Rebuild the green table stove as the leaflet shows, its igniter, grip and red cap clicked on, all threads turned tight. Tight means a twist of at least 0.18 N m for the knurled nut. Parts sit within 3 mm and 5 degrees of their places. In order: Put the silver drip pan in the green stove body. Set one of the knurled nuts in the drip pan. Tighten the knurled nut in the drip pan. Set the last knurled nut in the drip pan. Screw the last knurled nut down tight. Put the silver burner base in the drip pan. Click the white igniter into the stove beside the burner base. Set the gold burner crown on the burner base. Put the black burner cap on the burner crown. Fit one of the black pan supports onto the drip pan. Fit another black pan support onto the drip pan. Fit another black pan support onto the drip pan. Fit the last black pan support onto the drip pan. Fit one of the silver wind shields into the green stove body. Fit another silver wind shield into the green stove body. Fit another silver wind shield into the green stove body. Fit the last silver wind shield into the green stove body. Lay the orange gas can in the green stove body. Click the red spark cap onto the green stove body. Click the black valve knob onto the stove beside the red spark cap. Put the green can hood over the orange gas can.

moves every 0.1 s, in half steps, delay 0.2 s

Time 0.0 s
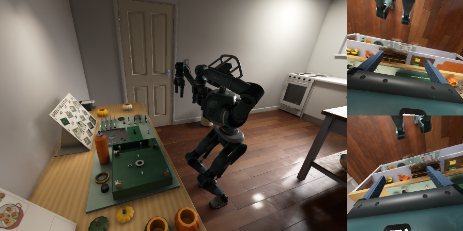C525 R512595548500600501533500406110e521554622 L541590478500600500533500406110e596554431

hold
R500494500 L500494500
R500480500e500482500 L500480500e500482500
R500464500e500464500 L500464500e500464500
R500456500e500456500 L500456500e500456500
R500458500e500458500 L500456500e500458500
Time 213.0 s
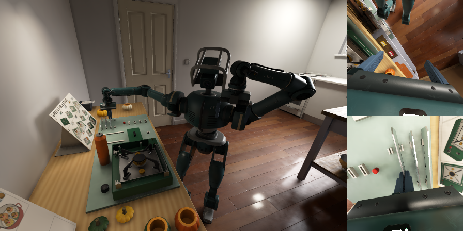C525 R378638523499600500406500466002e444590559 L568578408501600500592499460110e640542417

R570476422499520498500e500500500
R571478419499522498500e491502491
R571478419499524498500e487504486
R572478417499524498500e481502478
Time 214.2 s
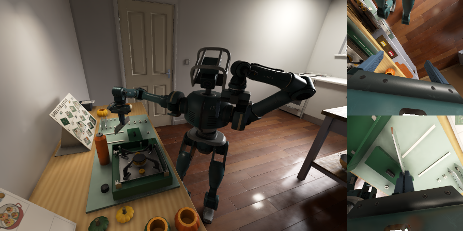C525 R421623472499600500402499519002e432593542 L568578408501600500592499460110e640542417

R558480410500528500500e474506391
R557478408500528500500e485494390 Le502498499
R557478408500530500500e495484392
R556480406499530498500e503474400
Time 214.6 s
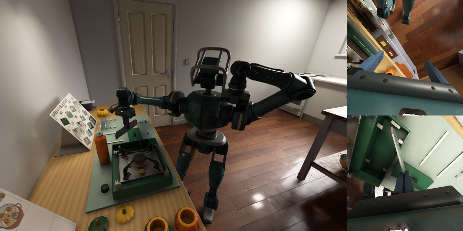C525 R435619452500600500408500540002e425596519 L568578408501600500592499460110e640542417

R553480405499528498500e510460407
R552478406498528501500e519448412
R551478404498528501500e527442415
R548480403498528501500e536436420
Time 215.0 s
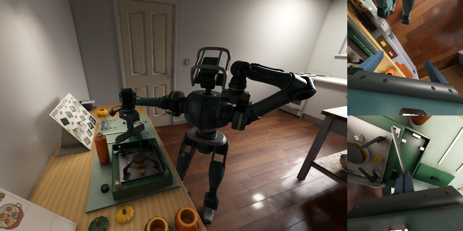C525 R447615431501600501419500559002e425590496 L568578408501600500592499460110e640542417

R545480402497526499500e545432425
R544480403497526499500e553442423
R544480403498526501500e558462416
R545486400498524501500e566480413
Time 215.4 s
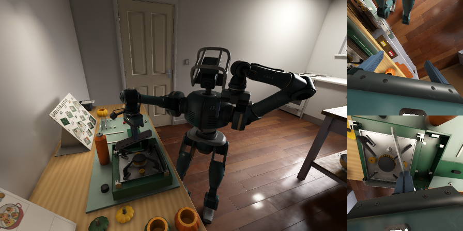C525 R458610409500600501434500575002e433576477 L568578408501600500592499460110e640542417

R543500401499522498500e570492417
R541512407499522498500
R534526421498518501500
R524542438498514501500
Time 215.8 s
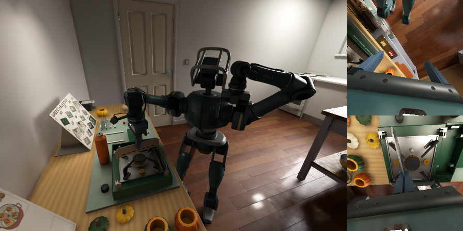C525 R468607388500600501449499586002e448570458 L568578408501600500592499460110e640542417

R514552458497512499500
R508558474499512498500
R503550488500508500500
R502536495500504500500
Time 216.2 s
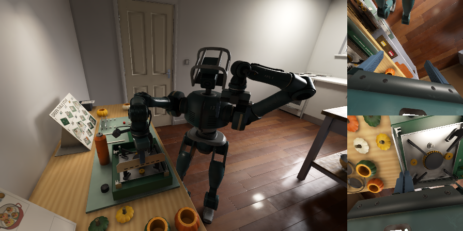C525 R474615374500600500460500592002e459573446 L568578408501600500592499460110e640542417

R500518500
R498508501
hold
R500500500
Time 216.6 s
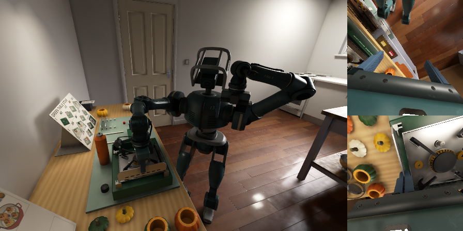C525 R475623372500600500464500593002e459577445 L568578408501600500592499460110e640542417

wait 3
R500502500
R501506502499500503500
R501508502
R500506500
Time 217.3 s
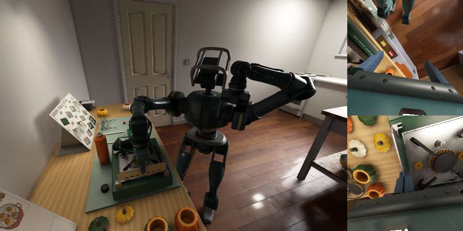C525 R475624372501600500464500593002e459578445 L568578408501600500592499460110e640542417

R500506500
R500508500
R500508500
R500506500
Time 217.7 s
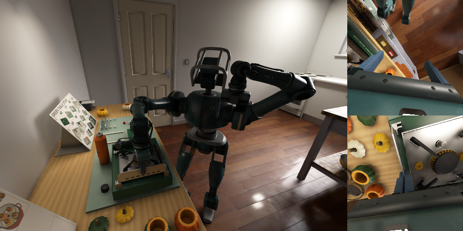C525 R475626372499600500464500593002e458578445 L568578408501600500592499460110e640542417

hold
hold
hold
R500506500
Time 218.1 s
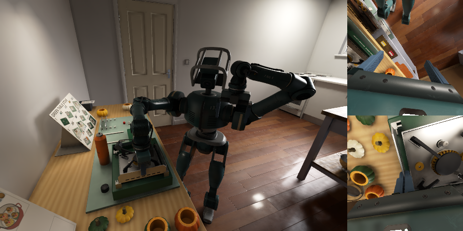C525 R475627372499600500464500593002e458579445 L568578408501600500592499460110e640542417

R500514500
R500518500
R500520500
R500518500
R500514500
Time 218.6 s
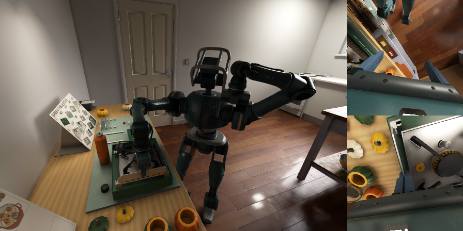C525 R475629372499600500464500593002e458580445 L568578408501600500592499460110e640542417

hold
hold
R500500500
hold
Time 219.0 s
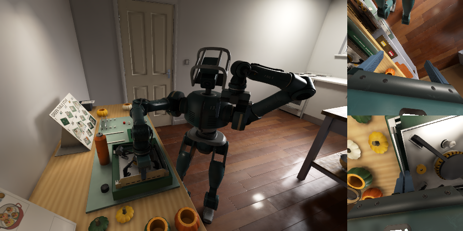C525 R475632372500600500464500593002e457581445 L568578408501600500592499460110e640542417

R500502500500500500510
hold
R500500500
hold
hold
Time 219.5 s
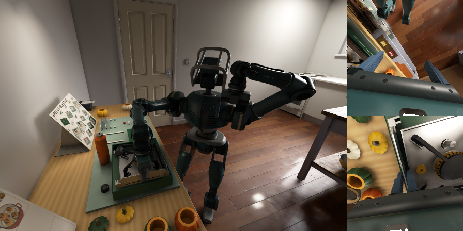C525 R475633372500600500464500593012e457582445 L568578408501600500592499460110e640542417

hold
R500488500
R500474500
R501460502
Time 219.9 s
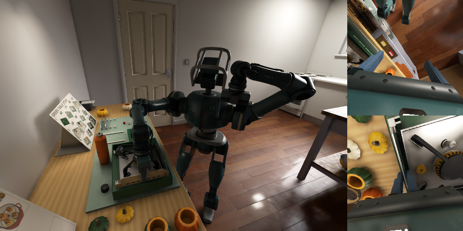C525 R475632372500600500464500593012e457581446 L568578408501600500592499460110e640542417

R499452507500496500504
R489452518500492500500
R476460533500490500500
R462472552500486500500
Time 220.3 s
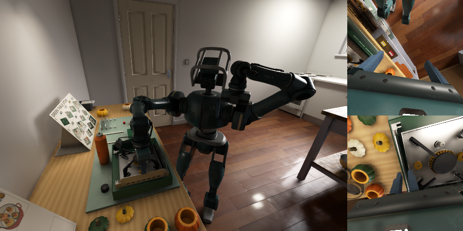C525 R474623373499600500462500592016e458578446 L568578408501600500592499460110e640542417

R452480568500484500500
R444488579502482499500
R439496583502478499500
R438504586502476499500
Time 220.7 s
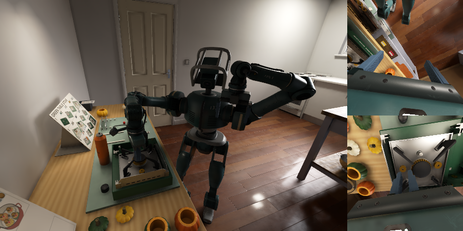C525 R465617386499600499452501588016e447575456 L568578408500600500592500460110e640542417

R439508587500476500500
R439508587500474500500
R438508586503474501500
R438508586503474501500
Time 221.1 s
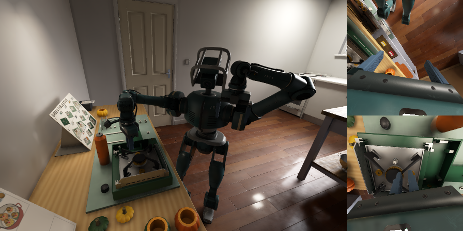C525 R452618405499600499437501578016e434577475 L568578408500600500592500460110e640542417

R439510587502474499500
R439510587502472499500e482518590
R438510586502472499500e488518589
R440508585500472500500
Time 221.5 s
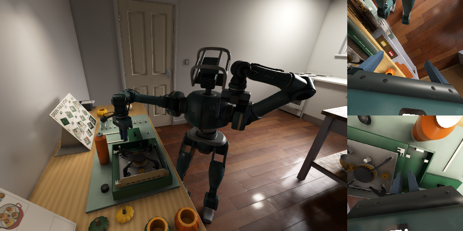C525 R438620424500600499422500563016e427582494 L568578408500600500592500460110e640542417

R439508587500472500500
R439508587502472499500
R438510586502472499500
R438510586501470502500
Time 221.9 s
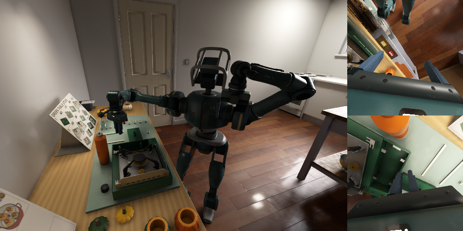C525 R424622444500600499411500545016e425587514 L568578408500600500592500460110e640542417

R439508587501470502500
R439508587503472501500
R440510585502472499500
R440510585500472500500
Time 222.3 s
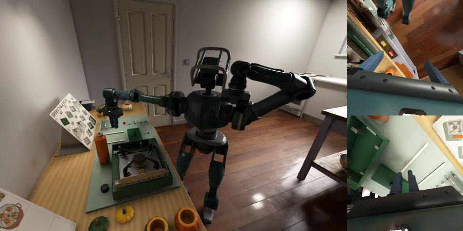C525 R411623463500600500403500524016e428593530 L568578408500600500592500460110e640542417

R438508586500472500500
R439508587501474502500
R439510587501474502500e518520529
R439510587500474500500e512518521
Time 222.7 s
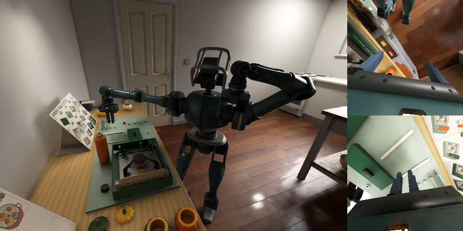C525 R397625482500600500400500503016e432598541 L568578408500600500592500460110e640542417

R440510585500474500500
R440512585501476502500
R440514585501478502500
R442520579501478502500
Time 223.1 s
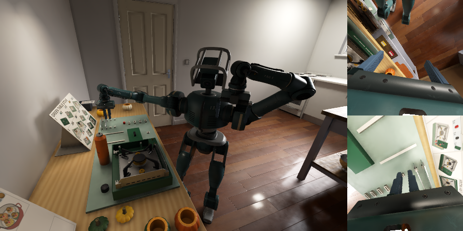C525 R383627501500600499401500484016e435601547 L568578408500600500592500460110e640542417

R446526573501480502500
R456530558501484502500
R468534541501488502500e498506496
R481534522
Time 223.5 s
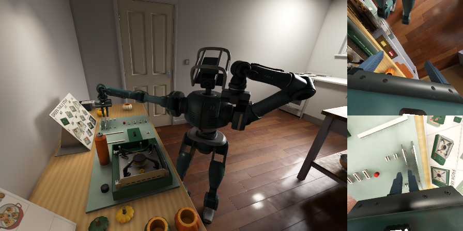C525 R371632519500600500405500469016e436601549 L568578408500600500592500460110e640542417

R493528508501496502500
R498516501
R500506500
R500502500
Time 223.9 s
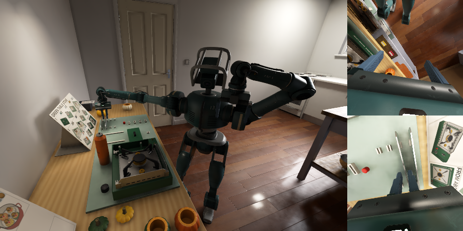C525 R368639523500600500407500464016e436602549 L568578408500600500592499460110e640542417

hold
hold
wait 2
R500516500
R498530501
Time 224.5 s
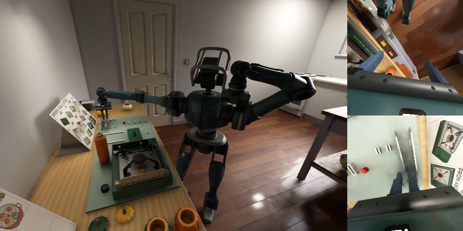C525 R368639523500600500407500464016e437602549 L568578408501600500592499460110e640542417

R498536501
R498532501
R500518500
hold
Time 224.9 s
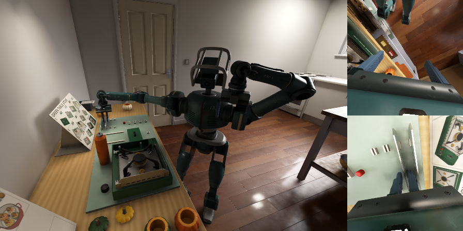C525 R368646523500600500407500464016e437602550 L568578408501600500592499460110e640542417

hold
R500500500500500500484
hold
hold
hold
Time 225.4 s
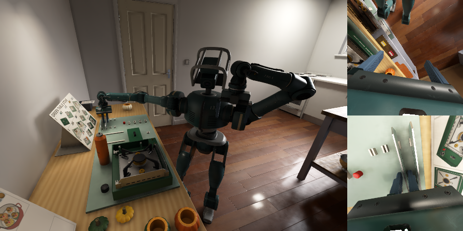C525 R368647523500600500407500464014e437602550 L568578408501600500592499460110e640542417

hold
hold
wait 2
R500488500
R500476500
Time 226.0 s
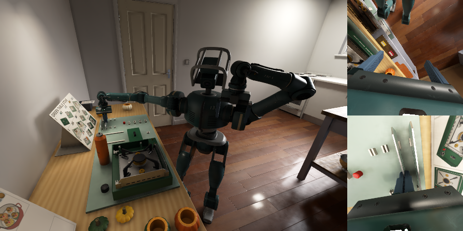C525 R368647523500600500407500464002e437602550 L568578408501600500592499460110e640542417

R503468497500498500500
R507462490500496500500
R517464479500492500500
R531472466500486500500
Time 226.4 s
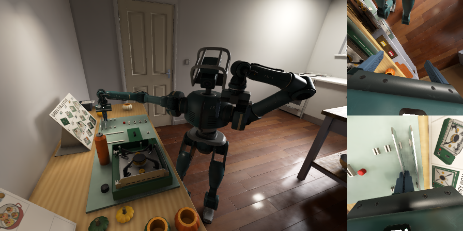C525 R368642523500600500407500463002e437602550 L568578408501600500592499460110e640542417

R546478451500480500500e506510508
R554478436500476500500
R562478428499472498500
R566480423499468498500
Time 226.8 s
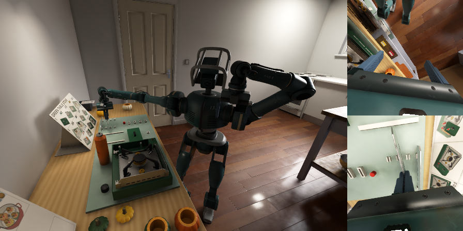C525 R376636514499600500412499452002e438602551 L568578408501600500592499460110e640542417

R567482421499466498500
R569484420499464498500
R568484423499464498500
R566484423499464498500
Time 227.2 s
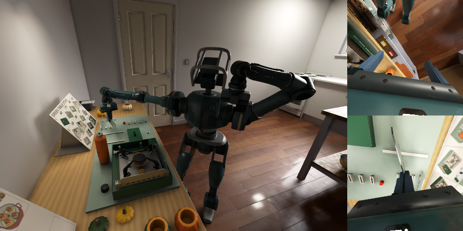C525 R390631497499600500427499432002e438602551 L568578408501600500592499460110e640542417

R564486424499464498500
R563486425500464500500
R563484427500464500500
R563484427499462498500
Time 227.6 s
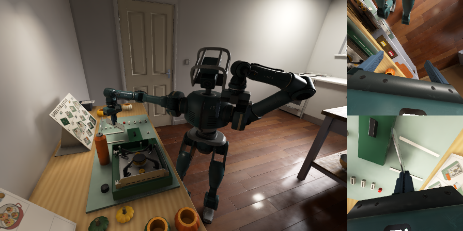C525 R405628480500600500448500414002e435599546 L568578408501600500592499460110e640542417

R563486427499462498500
R563486427500464500500
R563484427500464500500
R564484424499464498500e484472432
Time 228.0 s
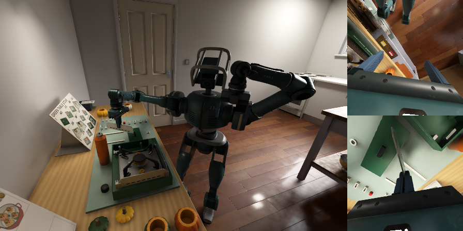C525 R417626466500600500471500404002e430595536 L568578408501600500592499460110e640542417

R566484423499464498500e486468432
R566484423500466500500
R567486421500466500500
R567488421498468501500
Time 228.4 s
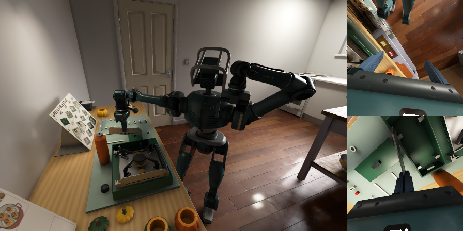C525 R433622447500600500502500400002e426590521 L568578408501600500592499460110e640542417

R565492426497470499500
R560496433499474498500
R546502446500480500500
R536510459500486500500e510490454
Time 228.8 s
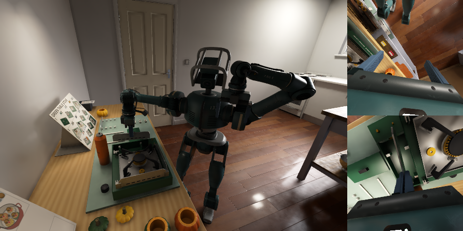C525 R448620430500600500526500403002e425584502 L568578408501600500592499460110e640542417

R521516475500490500500e506492475
R509520487
R502514495497498499500
R500506500
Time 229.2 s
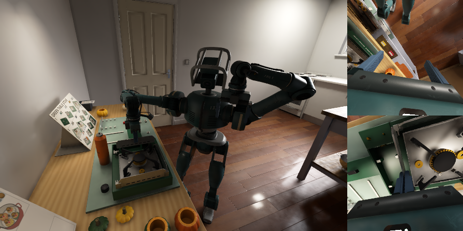C525 R455622423500600501536501407002e427582491 L568578408501600500592499460110e640542417

R501502502500500500500
hold
R500500500
hold
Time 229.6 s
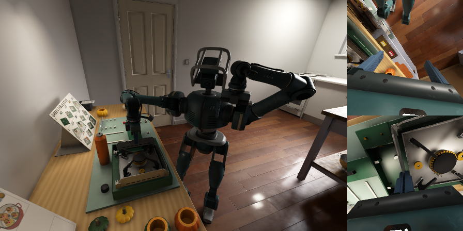C525 R455624422500600500536500407002e427582491 L568578408501600500592499460110e640542417

hold
R498502501
R498504501
R499506503501500497500
R501506502
R500506500
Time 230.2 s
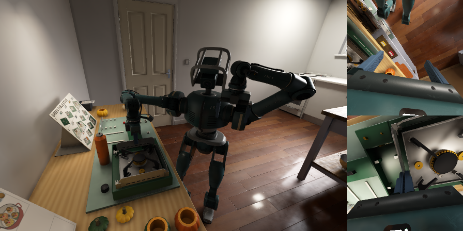C525 R455625422500600500536500407002e427583491 L568578408501600500592499460110e640542417

R500506500
R500508500
R500508500
hold
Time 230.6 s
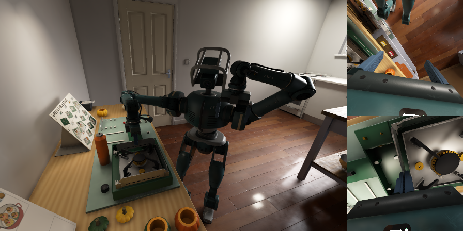C525 R455626423502600501536500407002e427583492 L568578408501600500592499460110e640542417

hold
hold
R500506500
R500514500
R500518500
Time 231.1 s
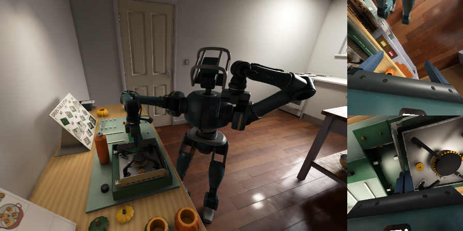C525 R455627423502600501536500407002e427584492 L568578408501600500592499460110e640542417

R500518500
R498516501
R498514501
R500508500
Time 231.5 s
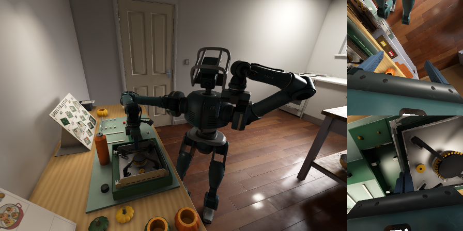C525 R455631423502600501536500407002e427585492 L568578408501600500592499460110e640542417

hold
hold
R500502500501500497510
hold
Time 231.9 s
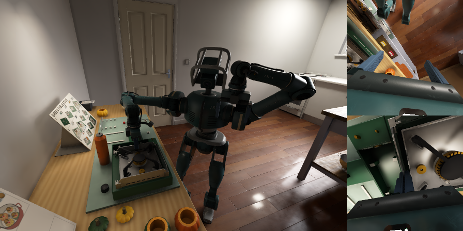C525 R455632423501600500536500407002e426586492 L568578408500600500592499460110e640542417

hold
hold
hold
hold
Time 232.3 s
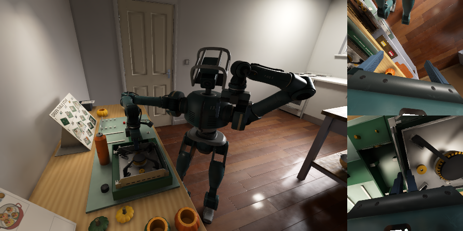C525 R455633423502600501536500407012e426586492 L568578408501600500592499460110e640542417

R500488500
R500476500
R499466503
R494464507500502500500
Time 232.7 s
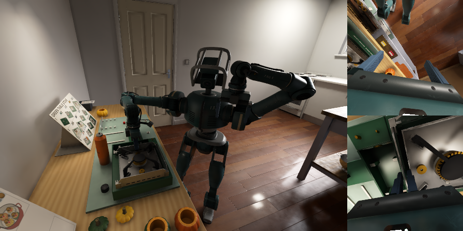C525 R455632423502600501536500407012e426586492 L568578408501600500592499460110e640542417

R483472516500508500500
R470482531500512500504
R455490547500516500500
R443496559500522500500
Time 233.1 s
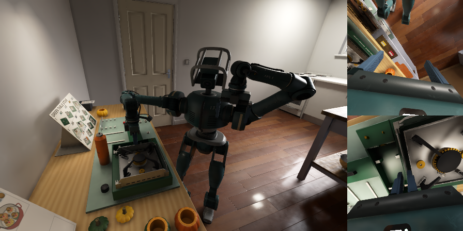C525 R453625424502600501534500406012e426584494 L568578408500600500592500460110e640542417

R436502567501528502500
R429504575501532502500
R425506576500534500500
R427508575500534500500
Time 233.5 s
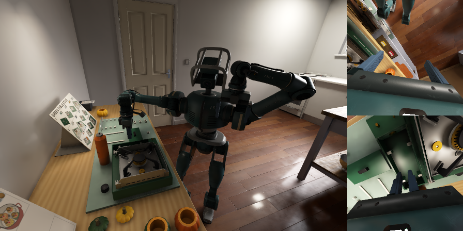C525 R441623437502600500518500402016e425587508 L568578408500600500592500460110e640542417

R429510575500536500500
R429508575503536501500
R428508573503536501500
R430508572500536500500
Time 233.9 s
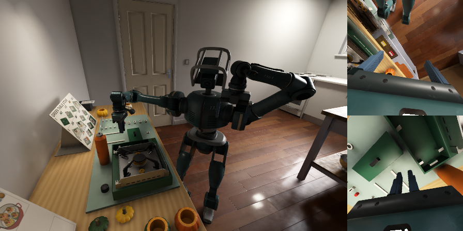C525 R425625453502600499491499400016e427592526 L568578408500600500592500460110e640542417

R431508571500536500500
R433510570501538502500
R431510571501538502500e518516534
R431508571501536502500e514516526
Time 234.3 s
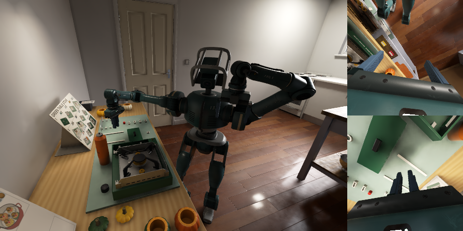C525 R409627470502600499464500407016e431596538 L568578408500600500592500460110e640542417

R431508571501536502500e514512520
R430508572501536502500e509508516
R429508575500536500500
R427510575500536500500
